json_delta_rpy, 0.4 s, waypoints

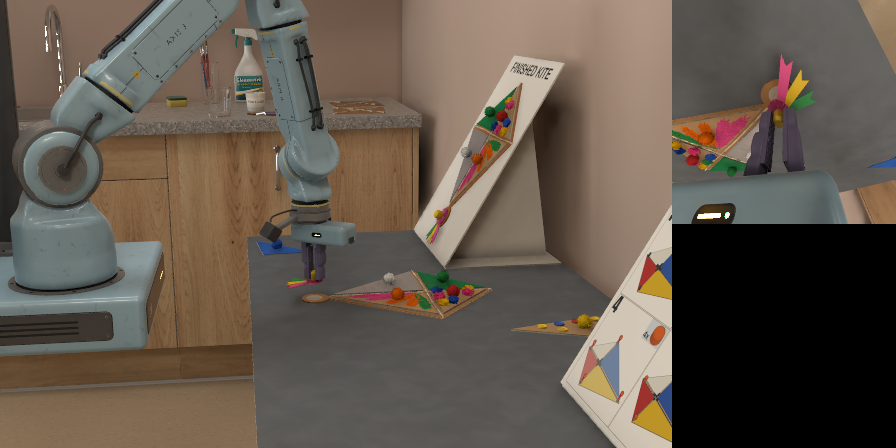R 435 132 809, 0 -1 -100, -81 59 -1, 11. Camera 329 -1314 1234, 10 97 -23, 99 -11 -1

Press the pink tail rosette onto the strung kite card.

{"arm": {"position": {"x": -1.9, "y": -0.7, "z": -11.0}, "rotation": {"roll": 0.0, "pitch": 0.0, "yaw": 0.7}, "grip": 0.14}}
